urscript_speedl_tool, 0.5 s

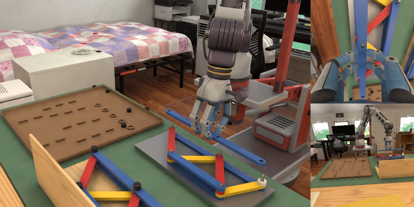R 143 410 722, -10 99 -8, -76 -13 -64, 15, tips 19 -15 146, 18 16 146, -18 16 146, -18 -15 146. Base. Camera 508, 0 42 91, 100 -1 0

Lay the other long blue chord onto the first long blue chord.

speedl(in_tool([0.013, -0.013, 0.036, 0.01, 0.01, 0.01]), a=5)
rq_move(255)
set_thumb([0.000, 0.000, 0.000])
set_index([0.000, 0.000, 0.000])
set_middle([0.000, 0.000, 0.000])
set_ring([0.000, 0.000, 0.000])
set_base([0.000, 0.000, 0.000])
